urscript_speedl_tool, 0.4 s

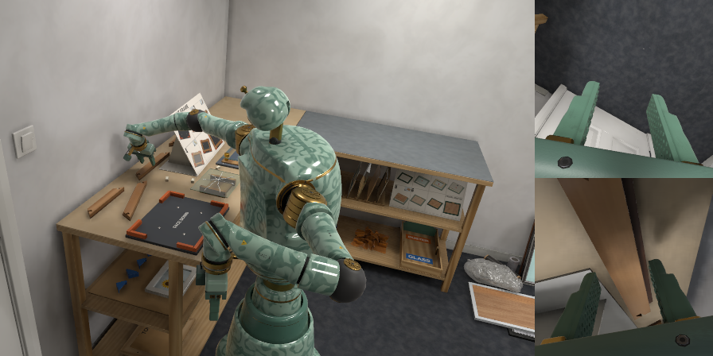R -466 934 1875, 14 87 48, -96 0 27, 46. L -54 769 804, -1 100 -1, 11 0 -99, 46. Base. Camera 978, 4 46 89, 100 -9 0

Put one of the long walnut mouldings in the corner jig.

speedl(in_tool([0.002, 0.001, 0.050, 0.00, 0.00, 0.00]), a=5) # right
rq_move(148) # right
speedl(in_tool([0.000, 0.000, 0.000, 0.00, 0.00, 0.00]), a=5) # left
rq_move(149) # left
set_base([0.000, 0.000, 0.000])
